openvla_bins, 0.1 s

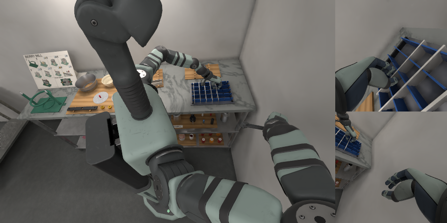R 390 60 587, 24 45 86, 61 -76 23, 14, tips 13 26 105, 20 53 106, 5 52 106, -9 34 55. L 351 -169 1089, 22 57 79, -97 8 22, 4, tips 12 -31 104, 20 -48 105, 6 -48 106, -8 -35 52. Base. Camera 862, -13 -58 -81

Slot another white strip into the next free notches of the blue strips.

128 128 128 128 128 128 45 128 128 128 128 128 128 128 128 128 128 128 128 126 123 121 128 127 127 42 128 129 128 128 127 128 128 126 128 128 128 129 128 128 128
